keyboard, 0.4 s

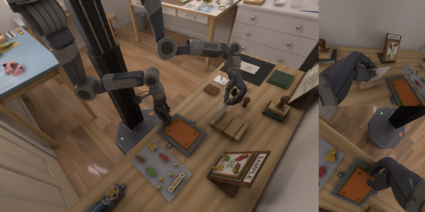R -25 645 430, 56 62 -55, -45 79 43, 14, tips 15 32 124, 24 61 125, 5 61 125, -10 40 66, -21 39 59. L 240 557 450, -58 60 -56, -72 -4 70, 0, tips 15 -41 124, 25 -53 126, 5 -53 124, -10 -42 56, -22 -42 51. Base. Camera 1484, -9 77 63, 99 11 0

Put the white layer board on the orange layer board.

R> a7 r2 w7
